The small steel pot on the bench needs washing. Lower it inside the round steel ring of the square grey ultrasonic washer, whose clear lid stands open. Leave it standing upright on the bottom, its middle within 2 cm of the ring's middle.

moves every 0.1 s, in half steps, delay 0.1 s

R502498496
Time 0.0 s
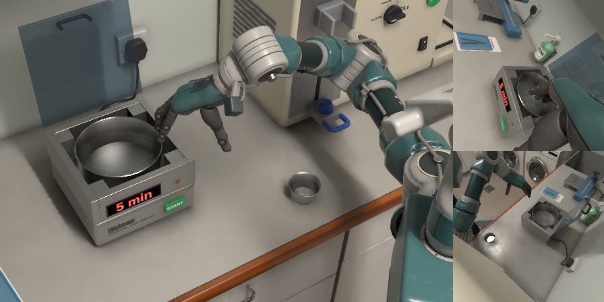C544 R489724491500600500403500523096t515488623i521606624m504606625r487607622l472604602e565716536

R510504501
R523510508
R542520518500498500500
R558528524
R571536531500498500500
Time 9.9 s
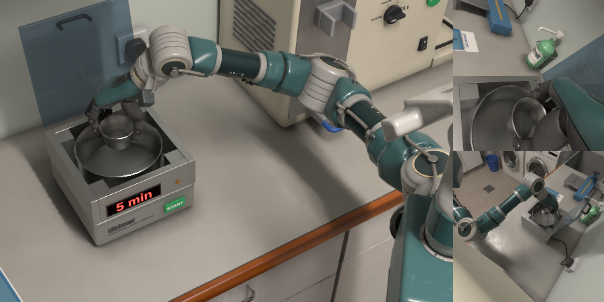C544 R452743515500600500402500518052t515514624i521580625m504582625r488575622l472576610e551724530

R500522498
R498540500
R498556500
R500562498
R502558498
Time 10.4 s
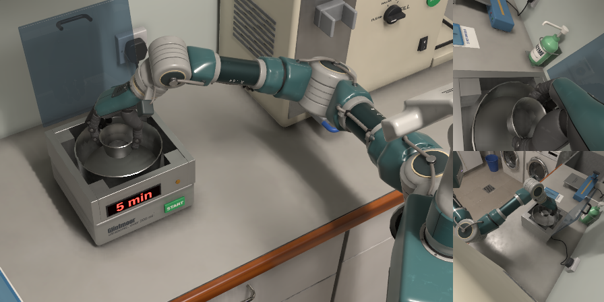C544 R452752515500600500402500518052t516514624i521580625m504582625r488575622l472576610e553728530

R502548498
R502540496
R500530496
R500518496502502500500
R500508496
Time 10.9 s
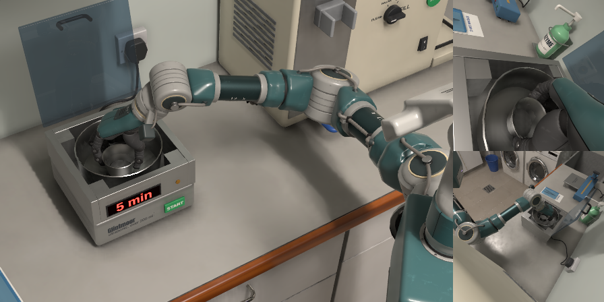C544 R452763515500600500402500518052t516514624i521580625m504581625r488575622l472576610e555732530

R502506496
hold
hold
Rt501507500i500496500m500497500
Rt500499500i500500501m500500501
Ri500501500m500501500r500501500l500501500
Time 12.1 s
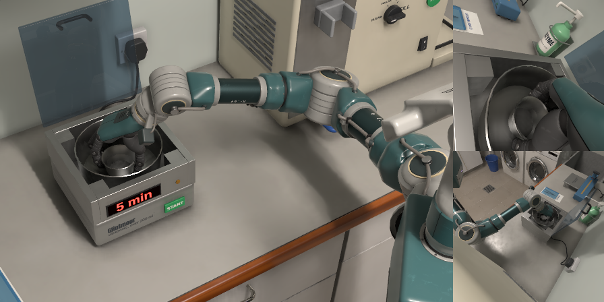C544 R452764515500600500402500519065t515507624i521587625m504588625r488584622l472585610e555732530

Ri500509500m500509500l500510496
Ri500504500l500507497
Rl499504498
R502492498l500502499
R502478498
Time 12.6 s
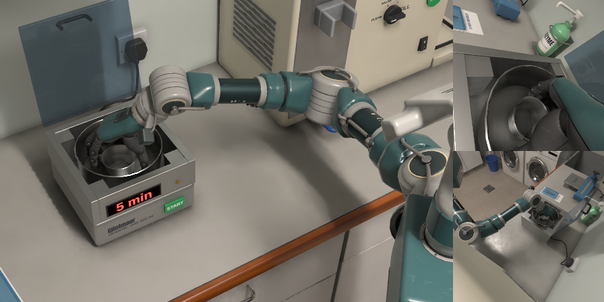C544 R452764515500600500402500519090t515494624i521599625m504599625r488599622l472599605e555732530

R500460498
R500444496500498500500
R500428496
R502416498
R506414497
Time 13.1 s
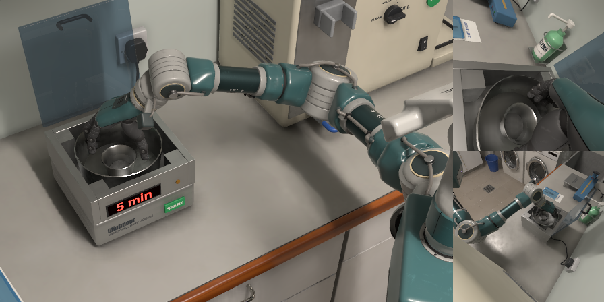C544 R452753515500600500402500518090t515494624i521599625m504599625r488599622l472599605e553728530

R515416495
R521424494500500498500
R525436495
R523452492
R519466494
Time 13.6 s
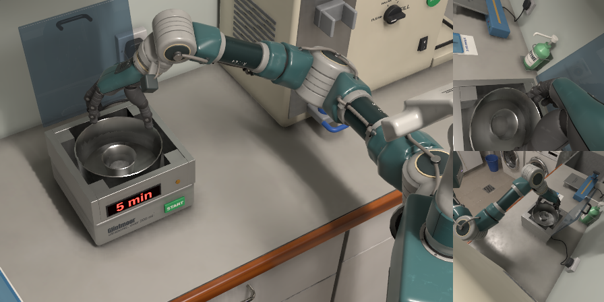C544 R456732514501600500402501518090t515494624i521599625m504599625r488599622l472599605e551719531

R515476495
hold
hold
hold
hold
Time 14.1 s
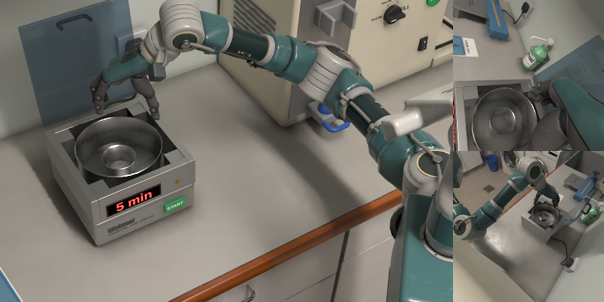C544 R458728514501600500402501518090t515494624i521599625m504599625r488599622l472599605e551718531

hold
hold
hold
hold
hold
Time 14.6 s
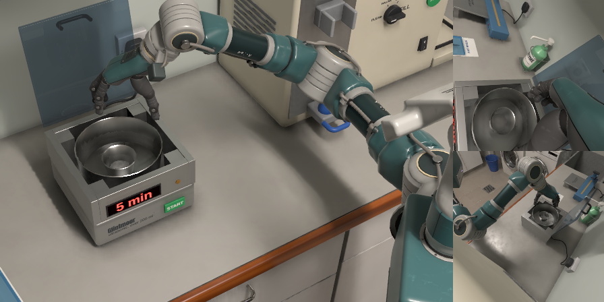C544 R458728514501600500402501518090t515494624i521599625m504599625r488599622l472599605e551718531

hold
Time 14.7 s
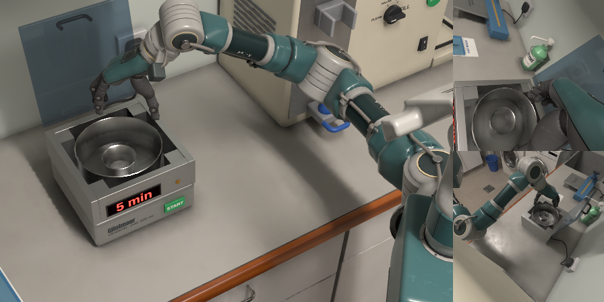C544 R458728514501600500402501518090t515494624i521599625m504599625r488599622l472599605e551718531

hold
hold
hold
hold
hold
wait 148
done
